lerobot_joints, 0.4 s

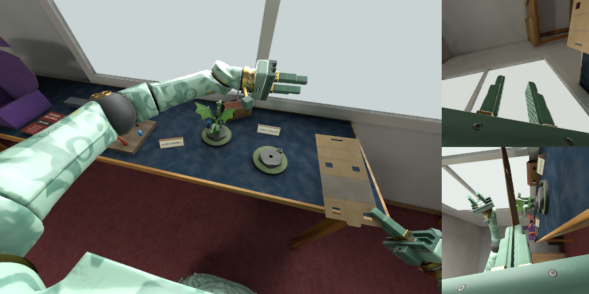R joints -4 29 22 85 -76 92 -46, 425 -354 89, 58 80 12, 19 1 -98, 1. L joints 87 18 -78 66 -29 45 145, 627 -82 320, 9 -100 -1, 42 5 -91, 32. Torso joints 254. Base. Camera 177 19 549, 62 16 -76, 25 -97 0
{"right_j1.pos": -3.5, "right_j2.pos": 28.6, "right_j3.pos": 21.9, "right_j4.pos": 84.7, "right_j5.pos": -76.4, "right_j6.pos": 92.2, "right_j7.pos": -46.0, "right_grip.pos": 1, "left_j1.pos": 87.0, "left_j2.pos": 18.4, "left_j3.pos": -78.4, "left_j4.pos": 66.0, "left_j5.pos": -28.9, "left_j6.pos": 45.1, "left_j7.pos": 145.2, "left_grip.pos": 29, "t1.pos": 253.7, "forward.pos": 0.0, "left.pos": 0.0, "turn_left.pos": 0.0}

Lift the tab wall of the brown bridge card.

{"right_j1.pos": -2.5, "right_j2.pos": 23.8, "right_j3.pos": 22.7, "right_j4.pos": 101.3, "right_j5.pos": -75.7, "right_j6.pos": 83.7, "right_j7.pos": -37.1, "right_grip.pos": 0, "left_j1.pos": 87.1, "left_j2.pos": 18.5, "left_j3.pos": -78.5, "left_j4.pos": 66.1, "left_j5.pos": -28.9, "left_j6.pos": 45.0, "left_j7.pos": 145.3, "left_grip.pos": 29, "t1.pos": 253.5, "forward.pos": -0.1, "left.pos": 0.0, "turn_left.pos": 0.0}
